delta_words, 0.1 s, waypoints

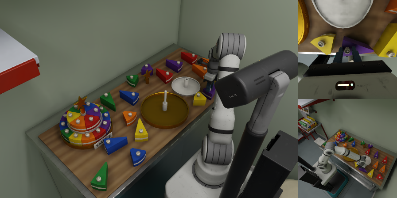R 344 968 1135, 0 100 0, 59 0 81, 28. Base. Camera 1941, 0 68 73, 100 0 0

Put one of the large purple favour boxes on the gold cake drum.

R right 0 tipaway 0 close 13 B500500500
